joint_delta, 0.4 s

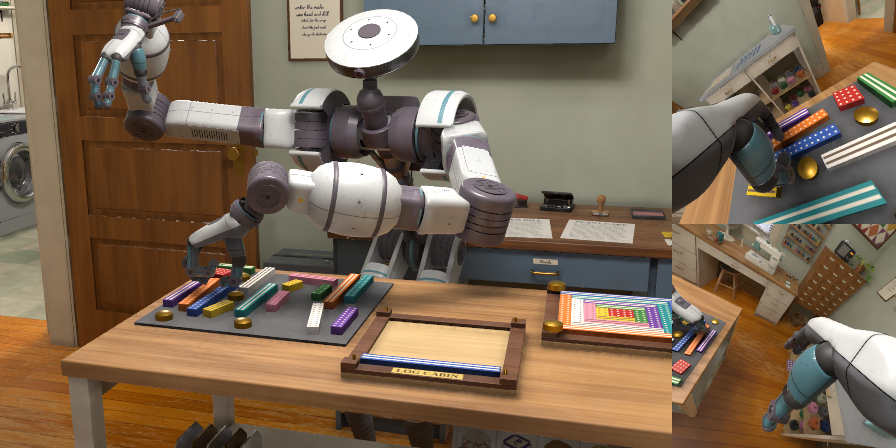R joints 130 70 -51 110 -96 103 -144, 632 -407 1258, 0 0 -100, 100 0 0, 119, tips 21 -14 152, 30 130 154, 6 130 155. L joints 109 29 -72 88 92 -62 -23, 800 -56 898, 2 -7 -100, -24 97 -7, 12, tips 24 -35 133, 26 -81 135, 9 -54 93. Torso joints 332. Base. Camera 2043 883 1383, -86 -45 -23, -46 89 -1

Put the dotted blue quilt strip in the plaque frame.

Rt500500500 L496499500498500502494501t500500500i500500500m500500499 B500500500
